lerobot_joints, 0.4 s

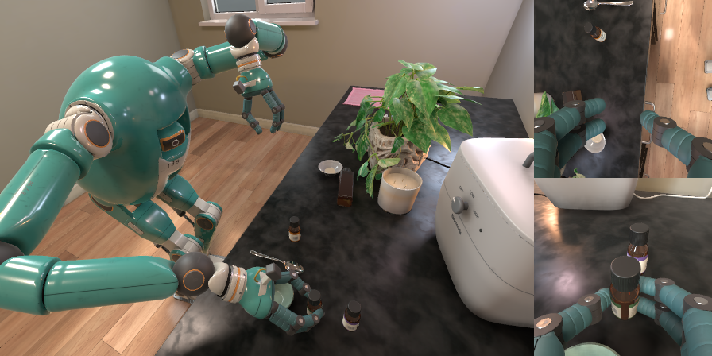R joints 45 86 -31 103 -138 20 -48, 647 -377 39, 84 23 -50, 27 -96 2, 20, tips 0 -18 145, 12 19 147, -12 19 145. L joints 123 47 -58 111 -91 93 -99, 466 -26 223, 26 -23 -94, -94 17 -30, 34, tips 0 26 145, 12 -25 147, -12 -25 146. Torso joints 346. Camera 675 -627 552, -27 74 -62, 96 28 -8
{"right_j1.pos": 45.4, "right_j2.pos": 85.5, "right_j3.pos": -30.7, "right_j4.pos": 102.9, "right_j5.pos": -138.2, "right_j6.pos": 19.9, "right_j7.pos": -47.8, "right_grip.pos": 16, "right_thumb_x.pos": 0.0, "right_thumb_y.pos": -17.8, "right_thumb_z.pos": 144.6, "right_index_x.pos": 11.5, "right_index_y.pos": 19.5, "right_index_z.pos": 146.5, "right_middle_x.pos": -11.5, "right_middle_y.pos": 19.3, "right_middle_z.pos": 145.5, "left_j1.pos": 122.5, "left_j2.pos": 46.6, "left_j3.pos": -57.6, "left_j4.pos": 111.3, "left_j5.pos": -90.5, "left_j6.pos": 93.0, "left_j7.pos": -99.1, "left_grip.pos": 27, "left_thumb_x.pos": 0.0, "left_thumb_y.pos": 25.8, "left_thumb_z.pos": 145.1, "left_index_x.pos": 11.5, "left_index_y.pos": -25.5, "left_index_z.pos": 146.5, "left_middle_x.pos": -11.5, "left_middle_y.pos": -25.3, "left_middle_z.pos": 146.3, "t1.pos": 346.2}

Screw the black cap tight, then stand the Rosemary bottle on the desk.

{"right_j1.pos": 44.7, "right_j2.pos": 84.3, "right_j3.pos": -30.0, "right_j4.pos": 102.9, "right_j5.pos": -139.8, "right_j6.pos": 20.7, "right_j7.pos": -47.5, "right_grip.pos": 4, "right_thumb_x.pos": 0.0, "right_thumb_y.pos": 14.1, "right_thumb_z.pos": 126.3, "right_index_x.pos": 11.5, "right_index_y.pos": -5.8, "right_index_z.pos": 135.8, "right_middle_x.pos": -11.5, "right_middle_y.pos": -5.8, "right_middle_z.pos": 134.4, "left_j1.pos": 122.5, "left_j2.pos": 46.6, "left_j3.pos": -57.6, "left_j4.pos": 111.2, "left_j5.pos": -90.5, "left_j6.pos": 93.1, "left_j7.pos": -99.2, "left_grip.pos": 27, "left_thumb_x.pos": 0.0, "left_thumb_y.pos": 25.6, "left_thumb_z.pos": 145.2, "left_index_x.pos": 11.5, "left_index_y.pos": -25.5, "left_index_z.pos": 146.5, "left_middle_x.pos": -11.5, "left_middle_y.pos": -25.0, "left_middle_z.pos": 146.2, "t1.pos": 346.2}
